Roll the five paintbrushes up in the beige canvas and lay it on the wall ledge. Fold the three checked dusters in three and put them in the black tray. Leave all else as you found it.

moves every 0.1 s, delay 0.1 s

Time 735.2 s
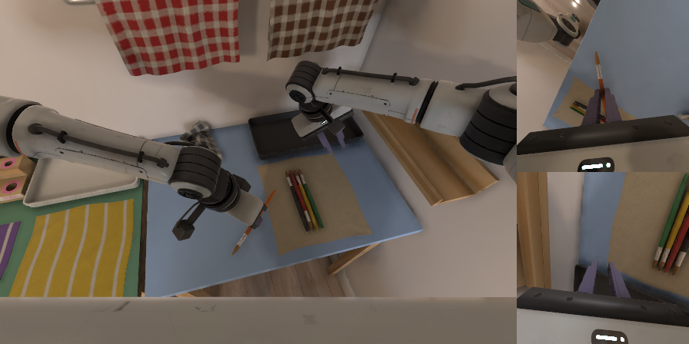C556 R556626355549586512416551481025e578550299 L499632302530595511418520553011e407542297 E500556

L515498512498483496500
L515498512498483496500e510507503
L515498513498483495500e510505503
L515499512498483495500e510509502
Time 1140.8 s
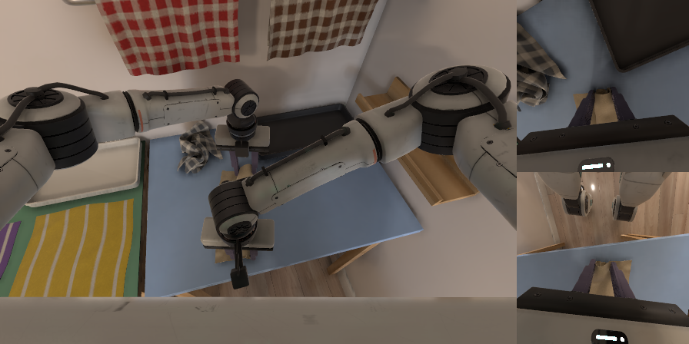C556 R490643285500600501400500505036e557547302 L491643345500600500600500495036e433553302 E500556

hold
hold
hold
hold
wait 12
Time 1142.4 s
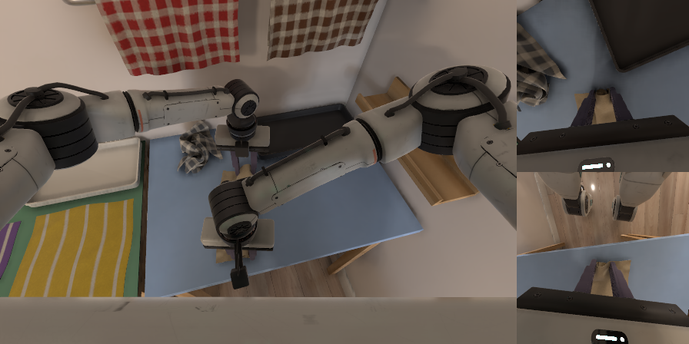C556 R490643285500600501400500505032e557547302 L491643345500600500600500495035e433553302 E500556

hold
hold
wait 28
R500500500500500500496 L500500500500500500495
hold
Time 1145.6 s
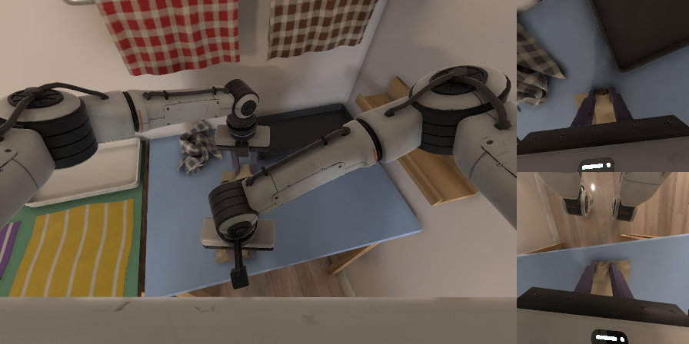C556 R490643285500600501400500505032e557547302 L491643345500600500600500495035e433553302 E500556

hold
hold
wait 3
R500500501500500500496 L500500499500500500496
R500500501500500500492 L500500499500500500492
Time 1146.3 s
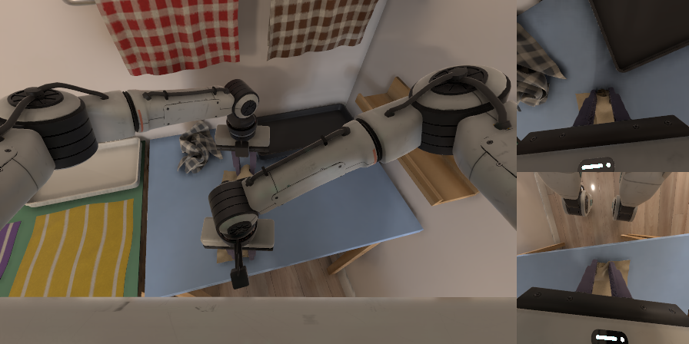C556 R490643285500600501400500505028e557547302 L491643345500600500600500495030e433553302 E500556

R500500501
R500500501500500500490 L500500499500500500490
R500500502
R500500502500500500496 L499500499500500500493
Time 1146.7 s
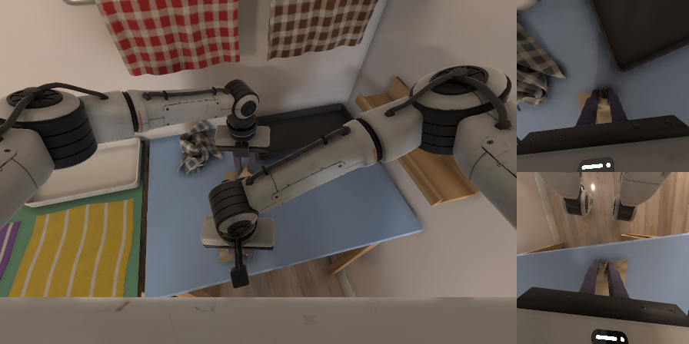C556 R490643285500600501400500505018e558547302 L491643344500600500600500495020e433553302 E500556

hold
R500500501500500500497 L500500499
R500500501500500500493 L501500499500500500493
R500500500500500500494 L500500500500500501493
